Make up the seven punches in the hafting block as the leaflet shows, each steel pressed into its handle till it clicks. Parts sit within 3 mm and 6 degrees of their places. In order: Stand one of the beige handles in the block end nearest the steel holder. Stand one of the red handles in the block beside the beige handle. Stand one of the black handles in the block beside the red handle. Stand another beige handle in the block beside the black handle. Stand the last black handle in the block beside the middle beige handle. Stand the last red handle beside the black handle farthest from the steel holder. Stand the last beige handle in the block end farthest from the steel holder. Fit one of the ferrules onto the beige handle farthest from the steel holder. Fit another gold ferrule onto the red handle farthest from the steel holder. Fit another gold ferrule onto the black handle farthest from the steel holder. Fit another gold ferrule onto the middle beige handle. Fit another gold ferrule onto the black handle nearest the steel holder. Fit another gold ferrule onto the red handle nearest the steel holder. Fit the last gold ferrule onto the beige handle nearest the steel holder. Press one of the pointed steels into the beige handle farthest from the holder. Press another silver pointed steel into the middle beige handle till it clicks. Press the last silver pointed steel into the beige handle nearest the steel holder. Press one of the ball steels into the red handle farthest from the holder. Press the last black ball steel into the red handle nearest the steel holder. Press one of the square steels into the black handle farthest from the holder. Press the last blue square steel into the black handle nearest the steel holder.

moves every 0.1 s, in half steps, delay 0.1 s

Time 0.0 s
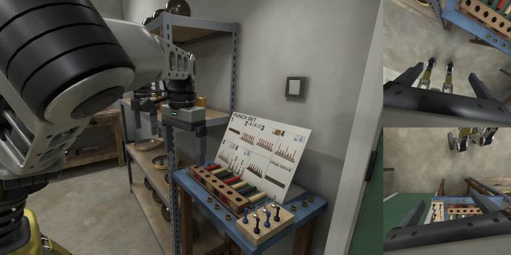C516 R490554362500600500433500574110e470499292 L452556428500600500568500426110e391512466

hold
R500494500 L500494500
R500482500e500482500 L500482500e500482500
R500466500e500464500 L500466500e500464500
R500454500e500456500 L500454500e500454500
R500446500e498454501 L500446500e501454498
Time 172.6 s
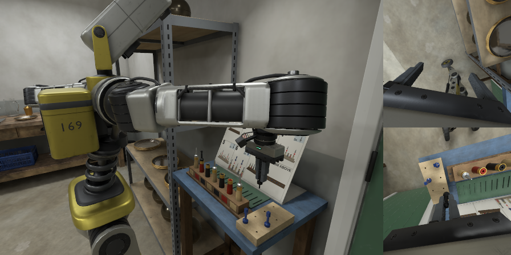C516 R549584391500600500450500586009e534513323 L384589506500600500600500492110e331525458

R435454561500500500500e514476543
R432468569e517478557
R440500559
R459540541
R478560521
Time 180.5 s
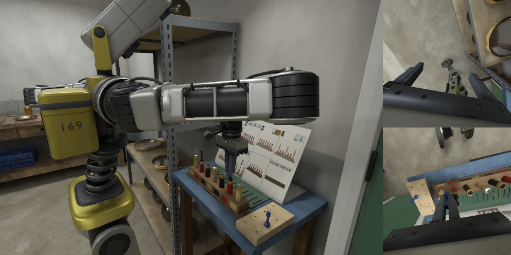C516 R527583404500600499450501587008e538512335 L384589506500600500600500492110e331525458

R466464590e511474592
R465468592e504476597
R465474592e498486597
R465486594e492494595
R467500588e487502592
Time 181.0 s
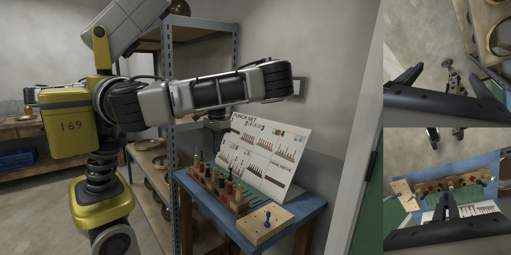C516 R518576429500600499450501587008e539507362 L384589506500600500600500492110e331525458

R476532566503500499500e489516567
R486562538
R496562514
R501542503
R500520500
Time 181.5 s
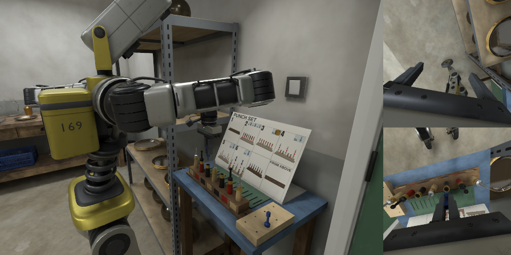C516 R514587439500600500451500587008e537513373 L384589506500600500600500492110e331525458

hold
hold
R501500498
hold
hold
R500504500
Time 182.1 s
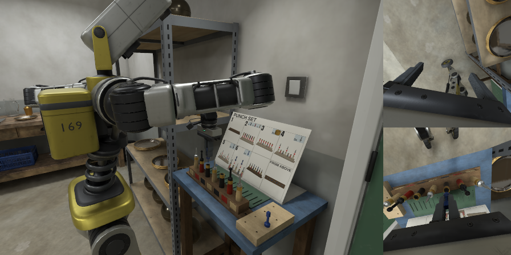C516 R514588439501600500450500587008e537514373 L384589506500600500600500492110e331525458

R498508499
R498510499
R500510500
R500510500
R500510500
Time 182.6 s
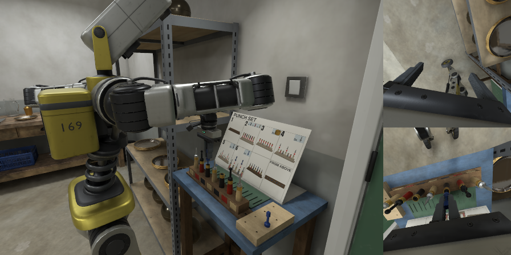C516 R514590439500600500451500587008e537515374 L384589506500600500600500492110e331525458

R500512500
R500512500
R500512500
R500514500
R500516500
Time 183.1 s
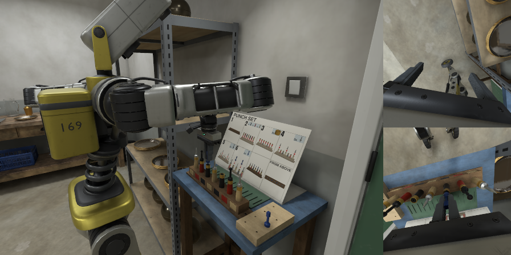C516 R514593439501600500450500587008e537517374 L384589506500600500600500492110e331525458

R500516500
R501516498
R501520498
R501522498
R501524498
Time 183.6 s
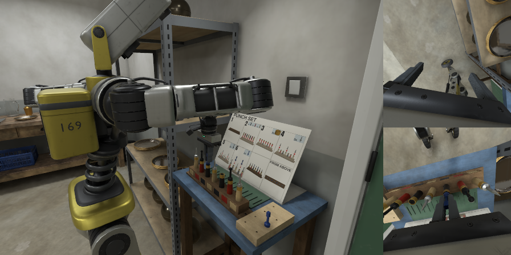C516 R514595439501600500450500587008e537518374 L384589506500600500600500492110e331525458

R500522500
R501524498
hold
hold
R501512498
R501504498499500502520
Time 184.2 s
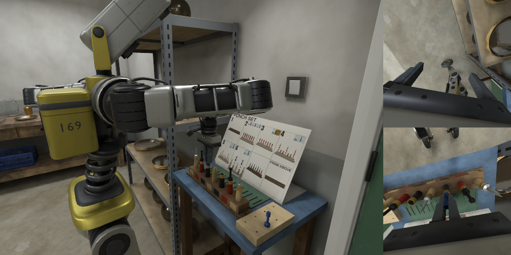C516 R514595439501600500450500587008e537518374 L384589505500600500600500492110e331525458

R501502498
hold
hold
R500496500
R500482500
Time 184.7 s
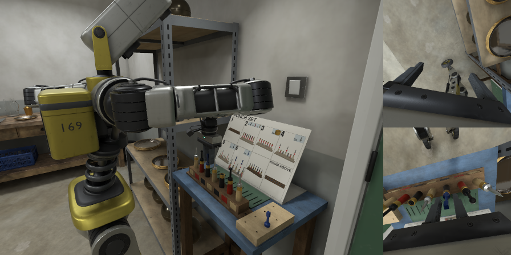C516 R514595439500600500450500587028e537518374 L384589506500600500600500492110e331525458

R500464500
R502440496
R507422488
R521426466e506452455
R533442442e510464430
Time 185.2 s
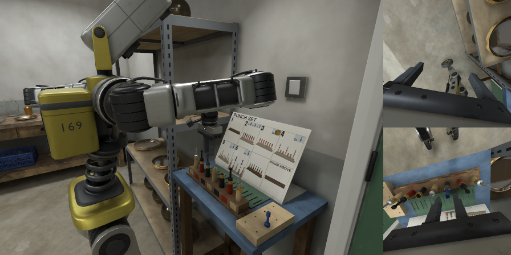C516 R515581437500600500450500587028e538509368 L384589506500600500600500492110e331525458

R543466425e510482415
R549484416
R552496413
R552502413
R549510414
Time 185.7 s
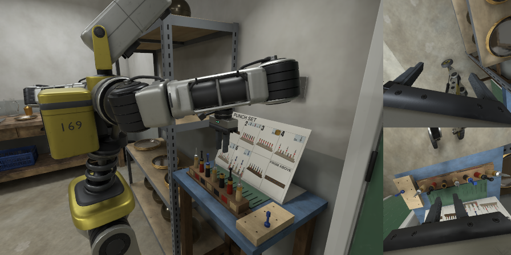C516 R528574416500600500450500587028e539508342 L384589506500600500600500492110e331524458

R549518416
R548528418
R547534420e476516423
R546542422e475516435
R545546424e474520439
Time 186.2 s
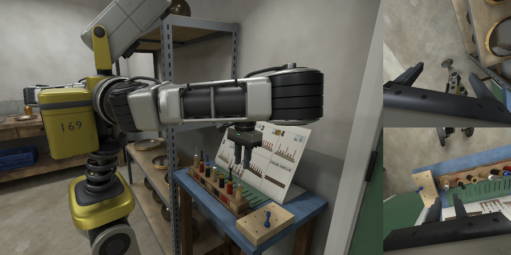C516 R541581393499600500450499587028e533513321 L384589506500600500600500492110e331524458

R545550424e472520443
R542550427
R536552435
R531552448
R520546469
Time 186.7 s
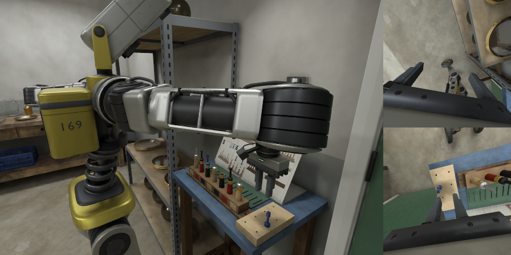C516 R552595374499600500450500587028e527518309 L384589506500600500600500492110e331524458

R507536488
R501518498
hold
hold
hold
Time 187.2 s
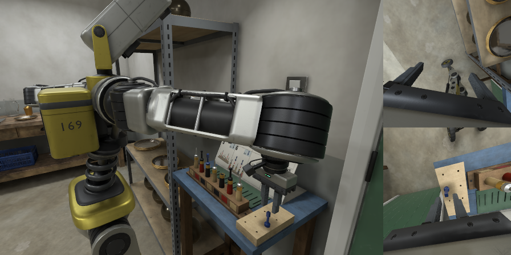C516 R554601371500600500450500587028e527519310 L384589506500600500600500492110e331524458

hold
R502516501
R502532501
R500546500
R500550500
R500542500
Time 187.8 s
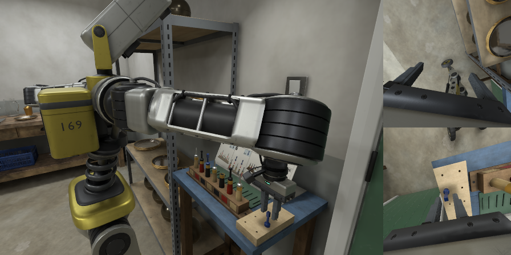C516 R554610371499600500450500587028e529522312 L384589506500600500600500492110e331524458

R500526500
R500512500
hold
hold
R500500500501500498472
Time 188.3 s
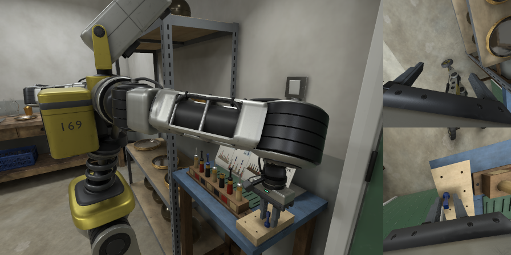C516 R554614371500600500450500587028e529523313 L384589506500600500600500492110e331524458

hold
hold
hold
R500496500
R500482500
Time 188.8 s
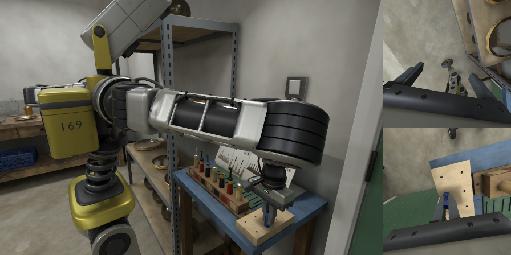C516 R554613371500600500450500587008e529523313 L384589506500600500600500492110e331524458

R499462502
R492440514e499476493
R484424528
R475418544
R469420552
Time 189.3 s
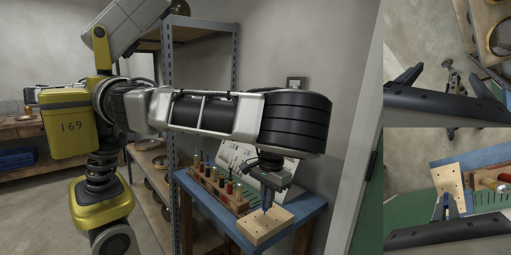C516 R551597377501600500451500587008e529518312 L384589506500600500600500492110e331524458

R468420556
R466420559
R463428562
R460438570
R454460578e526472572
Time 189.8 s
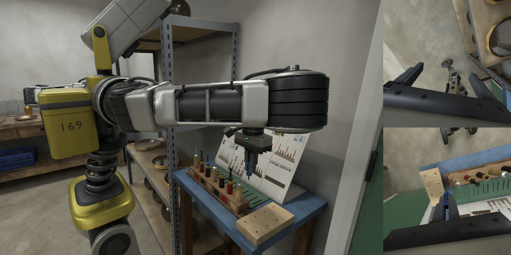C516 R541577393501600500451500587008e534511322 L384589506500600500600500492110e331524458

R449482585e526476583
R450502587e523490588
R451520584e518500590
R460544568e513510577
R472560547
